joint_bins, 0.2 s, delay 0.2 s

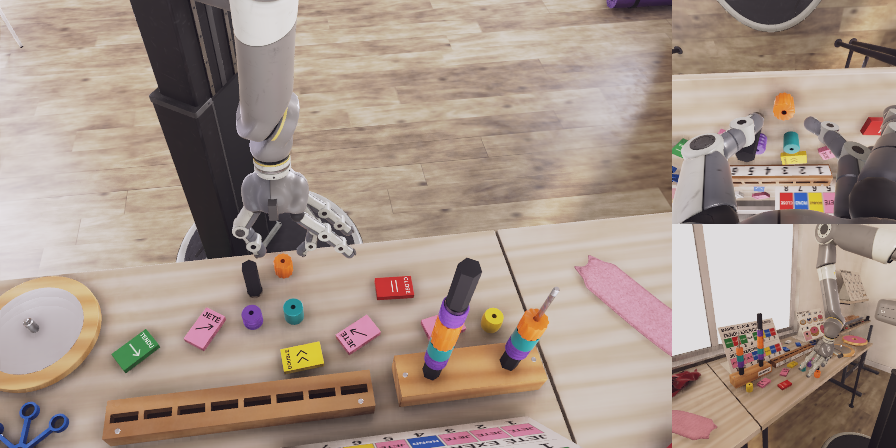R joints 49 62 -3 134 7 -32 -70, 263 -284 74, 10 -18 -98, 88 48 0, 55, tips 0 -40 175, 30 124 157, 0 38 178, -30 125 157. Torso joints 979. Base. Camera 609 -735 896, -27 53 -80, 89 46 0

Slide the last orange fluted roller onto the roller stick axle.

128 135 128 123 128 126 129 93 128 128 128 128 128 128 128 128 128 128 128 128 128 128 128 128
